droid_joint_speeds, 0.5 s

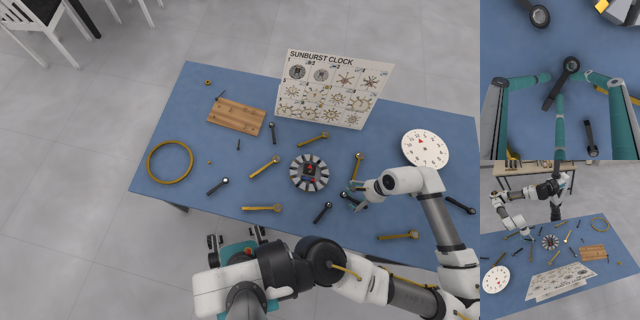R joints 104 128 -96 124 -94 93 -138, 201 -520 833, 0 0 -100, 70 -72 0, 39, tips 0 -25 200, 23 13 200, -23 13 200. Torso joints 258. Base. Camera 132 -23 1756, 35 -7 -93, -22 -98 -1

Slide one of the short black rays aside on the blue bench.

[0.00, 0.00, 0.00, 0.00, 0.00, 0.00, 0.00, 0.88, 0.000, 0.025, -0.006, -0.015, -0.008, -0.002, 0.014, -0.007, -0.002, 0.000, 0.000, 0.000, 0.000]
